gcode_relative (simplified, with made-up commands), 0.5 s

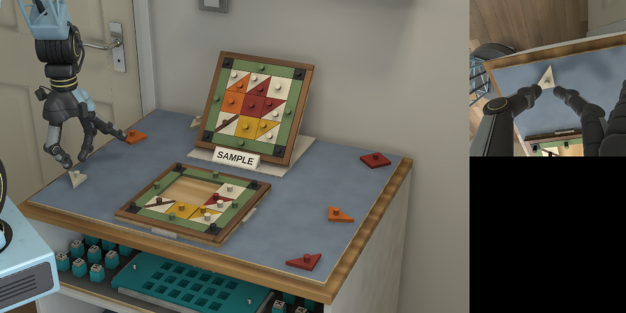R 408 367 74, 1 0 -100, 96 27 1, 20, tips 0 -23 176, 30 125 157, 0 20 178, -30 125 157. Base. Camera -130 -1101 864, 49 73 -47, 82 -57 -2

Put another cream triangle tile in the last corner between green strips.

G91 G1 X1.1 Y-2.3 Z-27.4 A0.0 B0.0 C0.0 S10.3
M100 (thumb) 0.0 5.9 -0.1
M100 (middle) 0.0 -4.9 -0.1
